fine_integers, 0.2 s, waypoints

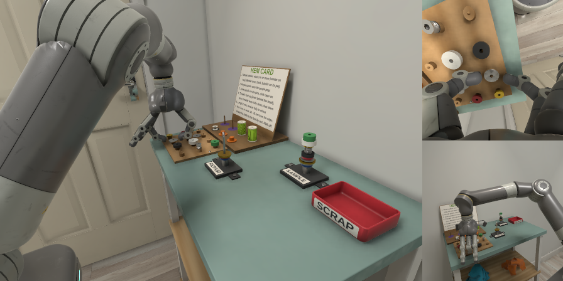R 480 354 23, 0 0 -100, -91 42 0, 38, tips 0 -32 158, 30 123 158, 0 30 160, -30 120 161. Base. Camera 293 -341 300, 40 84 -38, 89 -46 -8
47951,35368,2346,-16865,26461,-24,3841,0,-3206,15835,3034,12349,15764,0,2966,16033,-3034,11971,16136,0,0,0

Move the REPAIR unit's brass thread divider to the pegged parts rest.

47958,35382,3730,-16865,26460,-24,3889,0,-3240,15862,3034,12361,15735,0,3016,16018,-3034,12471,15736,1,0,2
